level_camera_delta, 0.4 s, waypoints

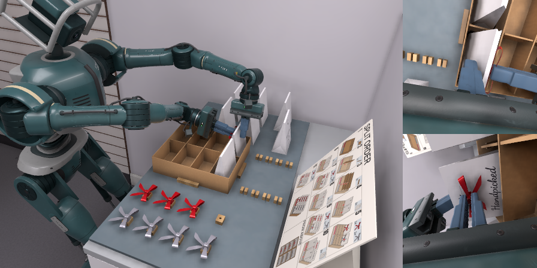R 116 652 996, 90 19 -38, -18 98 8, 7. L 160 651 979, -10 97 -24, -92 1 39, 0. Base. Camera 778, 1 55 83, 100 -1 0

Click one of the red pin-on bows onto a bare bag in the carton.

R508502496500500500499 L496500502501500500501 B500500500
